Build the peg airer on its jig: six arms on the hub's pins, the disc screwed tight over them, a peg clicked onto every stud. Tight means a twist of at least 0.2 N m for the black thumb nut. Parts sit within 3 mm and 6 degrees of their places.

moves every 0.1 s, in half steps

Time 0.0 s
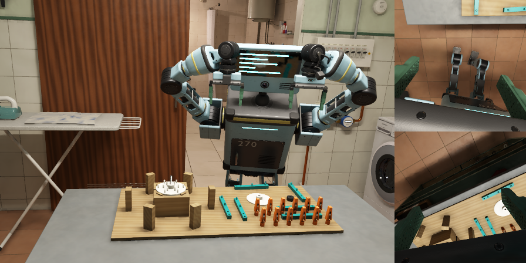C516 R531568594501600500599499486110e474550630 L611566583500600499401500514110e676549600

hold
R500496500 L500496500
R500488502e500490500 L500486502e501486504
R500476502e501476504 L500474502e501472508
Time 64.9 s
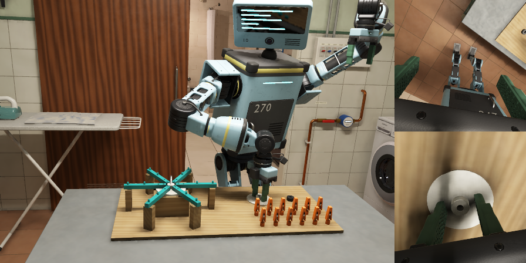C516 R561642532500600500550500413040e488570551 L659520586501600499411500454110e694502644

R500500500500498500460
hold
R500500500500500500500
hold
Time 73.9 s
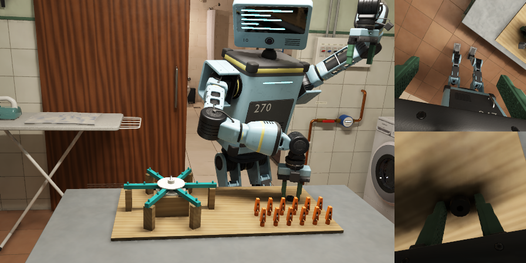C516 R590643533500600500598500482040e515575544 L659520586501600499411500454110e694502644

hold
hold
hold
hold
hold
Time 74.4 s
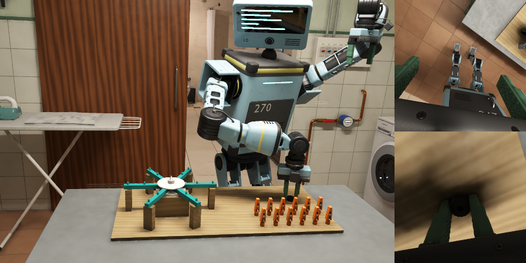C516 R590643533500600500598500482026e515575544 L659520586501600499411500454110e694502644

R496486499
R491470496
R473462493500498500500
R452462492500494500500
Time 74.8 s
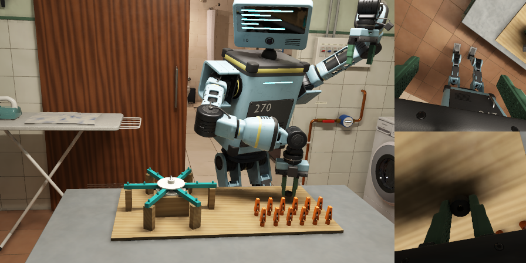C516 R586637532500600500599500483026e512572543 L659520586500600499411500454110e694502644

R428462487500492500500
R410462481500490500500
R399464478501488502500
R395464479501488502500
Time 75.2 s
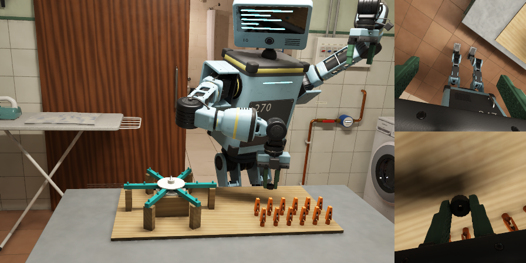C516 R566629528500600500600500491026e494566547 L659520586500600499411500454110e694502644

R395464479500488500500
R393464480500488500500
R395466479501488502500
R397466479501488502500
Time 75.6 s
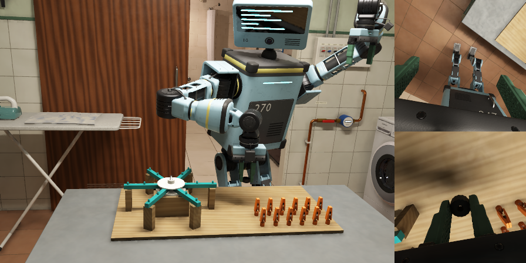C516 R543621524500600500600500500026e476560557 L659520586500600499411500454110e694502644

R394466477501488502500
R395468479501488502500
R393470480500488500500
R395472479500488500500
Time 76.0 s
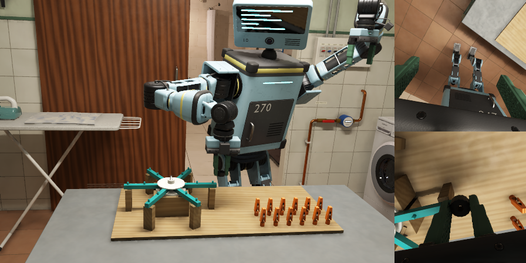C516 R519614520500600500600500509026e463555568 L659520586500600499411500454110e694502644

R395478479500488500500
R397482479501488502500
R394486477501490502500
R397490479500490500500
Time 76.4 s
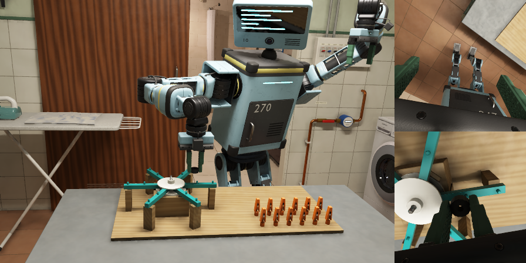C516 R497610515500600500598500518026e455552578 L659520586500600499411500454110e694502644

R403494481500490500500
R419498483501490502500
R445502488499492502500
R467504493
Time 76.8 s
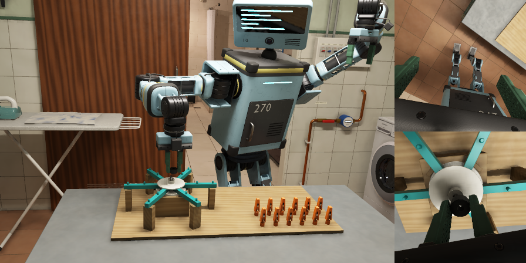C516 R481610512500600500597500524026e452551583 L659520586501600499411500454110e694502644

R484504496500498500500
hold
hold
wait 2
R500504500
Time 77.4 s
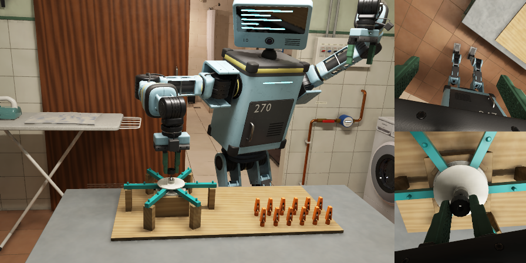C516 R480610512500600500597500525026e452551583 L659520586501600499411500454110e694502644

R500508500
R501512502
R501514502
R500514500
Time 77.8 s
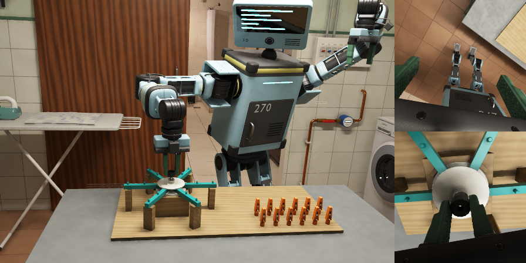C516 R480613512500600500597500525026e452551583 L659520586501600499411500454110e694502644

R500514500
R500514500
R500510500
hold
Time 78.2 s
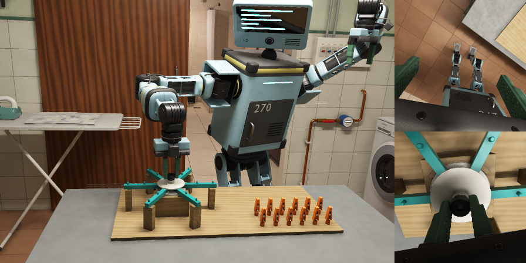C516 R480615512500600500597500524026e452551583 L659520586501600499411500454110e694502644

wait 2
R502508499
R502510499500504500500
R500510500500524500500
R500510500500548500500
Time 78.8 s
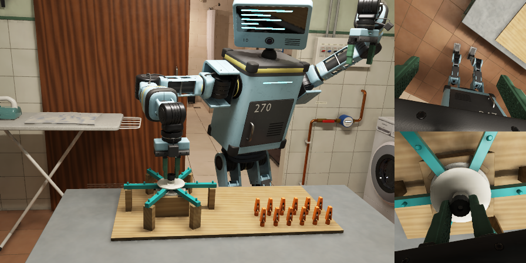C516 R480615512500600500599500517026e453551583 L659520586500600499411500454110e694502644

R501510498500578500500
R501510498500604500500
R501510498500616500500
R499510498500616500500
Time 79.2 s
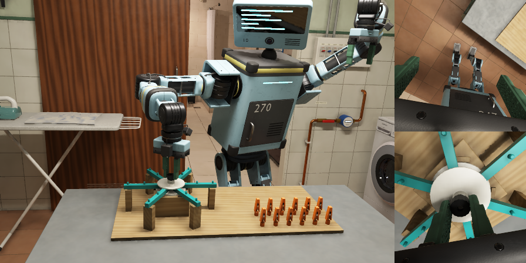C516 R480615512500600500587500450026e453551583 L659520586500600499411500454110e694502644

R499510498500618500500
R499510498500616500500
R499512498500618500500
R499512498500616500500
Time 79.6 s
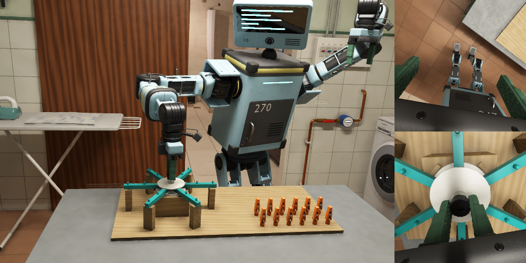C516 R480615512500600500518500402026e453551583 L659520586500600499411500454110e694502644

R499512498500618500500
R498512499500616500500
R498512499500618500500
R498512499500618500500
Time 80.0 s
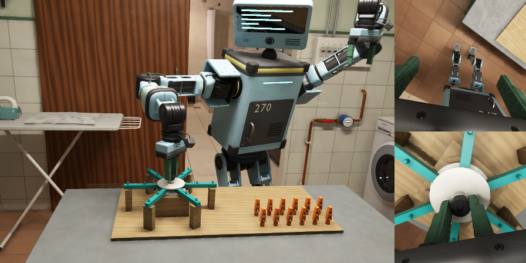C516 R480615512500600500436500423026e453550583 L659520586500600499411500454110e694502644

R498512499500616500500
R498512499500618500500
R498512501500618500500
R498512501500616500500
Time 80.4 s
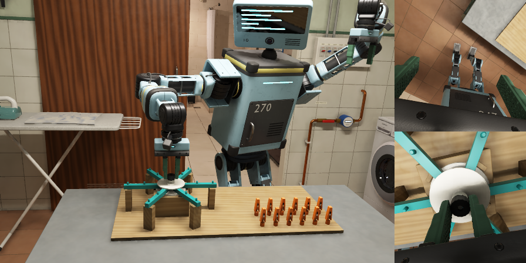C516 R480615512499600500400499499026e453550583 L659520586500600499411500454110e694502644

R498512501500618500500
R498512501500618500500e499508502 Le502500499
R498512501500618500500
R498512501500622500500
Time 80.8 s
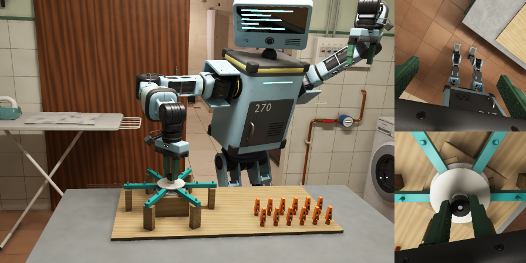C516 R480615512499600500434500575026e453551583 L659520586500600499411500454110e694503644

R500512500500618500500
R500512500500618500500
R500512500499618498500
R500512500499616498500
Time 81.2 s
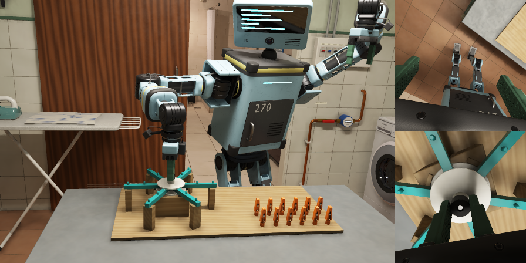C516 R480615512500600500516500599026e453551583 L659520586500600499411500454110e694502644

R500512500500616500500
R500512500502610499500
R500512500502568499500
R500510500500526500500
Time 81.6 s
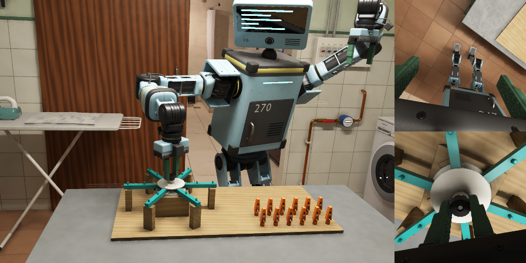C516 R480615512500600500577500564026e453551583 L659520586500600499411500454110e694502644

hold
hold
R500506500
R500502500502500499510
R500500500
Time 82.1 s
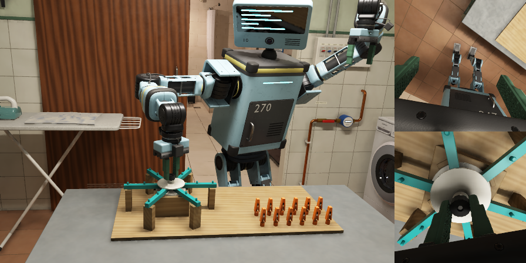C516 R480615512500600500579500562026e453550583 L659520586501600499411500454110e694503644

R500500500500500500500
hold
R500500500500496500500
R500500500500468500500
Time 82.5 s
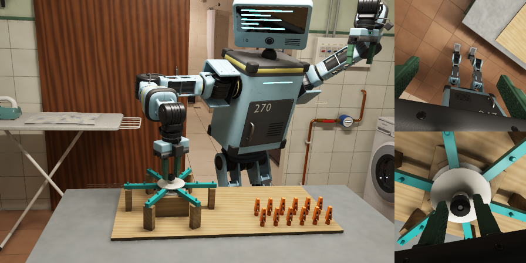C516 R480615512500600500578500563036e453550583 L659519586501600499411500454110e694502644

R500500500500436500500
R500500500500408500500
R500500500500390500500
R500500500500384500500
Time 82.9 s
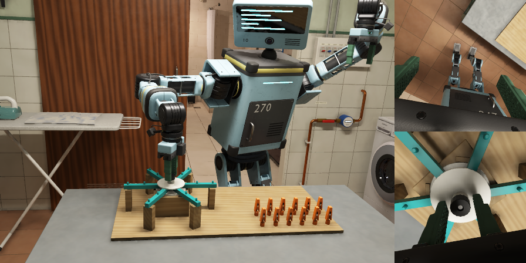C516 R480615512500600500525500597036e452550583 L659520586501600499411500454110e694502644

R500500500500382500500
R500502500500380500500
R500502500500382500500
R500500500500380500500
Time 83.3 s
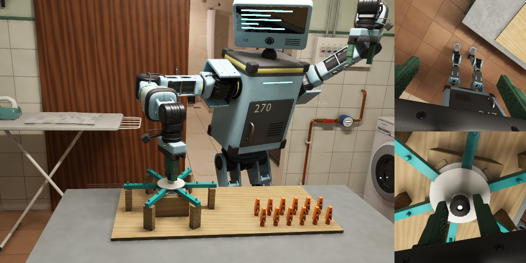C516 R480615512500600501441499580036e453550583 L659520586501600499411500454110e694502644

R500500500498382501500
R500500500498382501500e499506502 Le500498500
R500500500500386500500
R501500498500386500500
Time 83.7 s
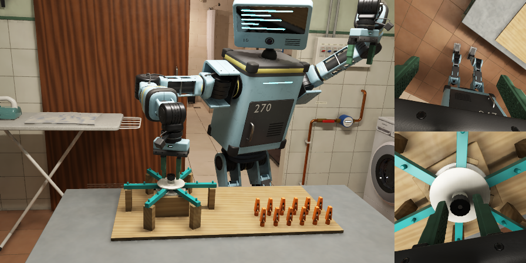C516 R480615512500600500400500505036e452551583 L659520586501600499411500454110e694502644

R500502500500388500500
R500500500500388500500
R498500501500386500500
R500500500500386500500
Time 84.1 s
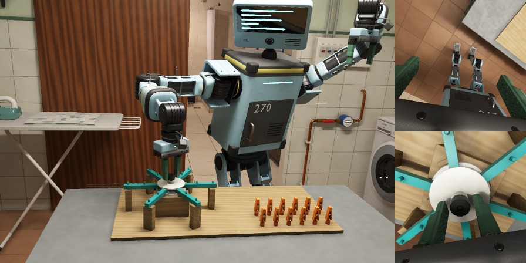C516 R480615512500600500430500429036e452551583 L659520586501600499411500454110e694502644

R500500500500386500500
R500500500500386500500
R500502500500388500500
R500500500500388500500
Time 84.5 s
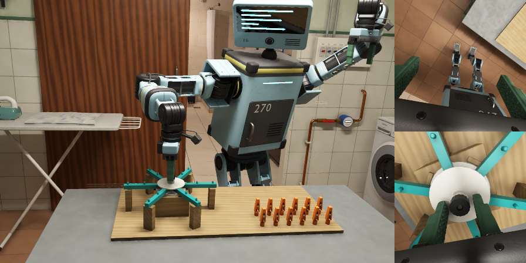C516 R480615512500600500507500400036e453550583 L659520586501600499411500454110e694502644

R500500500500386500500
R500500500500392500500
R500500500500406500500
R500500500500432500500
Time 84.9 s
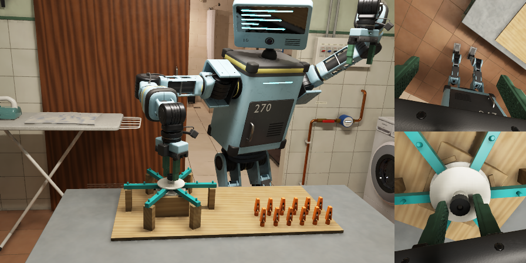C516 R480615512500600500576500434036e453550583 L659520586501600499411500454110e694502644

R500500500500468500500
R500500500500492500464
hold
hold
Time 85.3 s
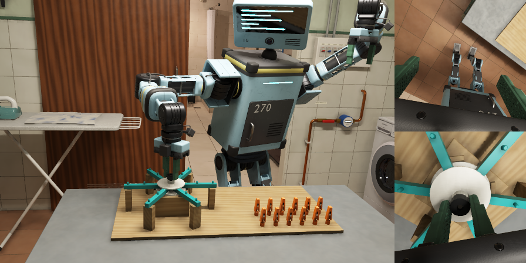C516 R480615512500600500584500446026e453550583 L659520586501600499411500454110e694502644

hold
R500504500
R500508500
R500512500500510500500
R500512500500532500500
